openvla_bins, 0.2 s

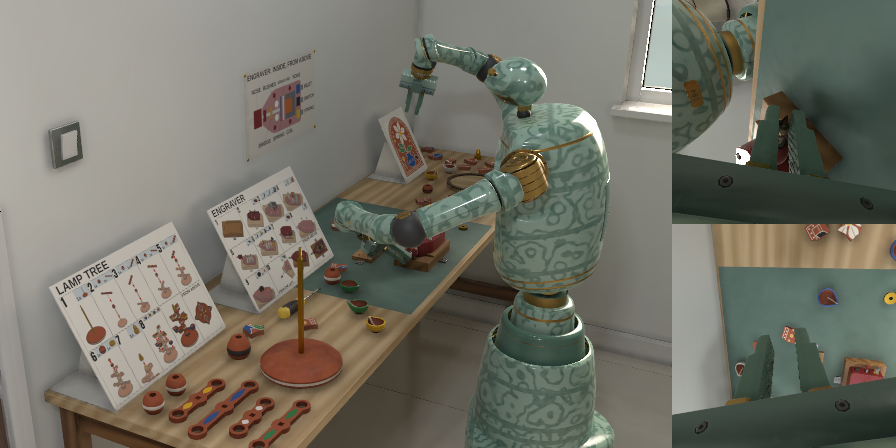R 243 -366 2778, -16 81 56, 95 27 -12, 21. L 198 96 2505, 78 56 27, -60 56 57, 10. Base. Camera 1079, 1 -93 -38

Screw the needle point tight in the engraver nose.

128 128 128 128 128 128 49 129 128 128 148 113 164 17 128 128 128
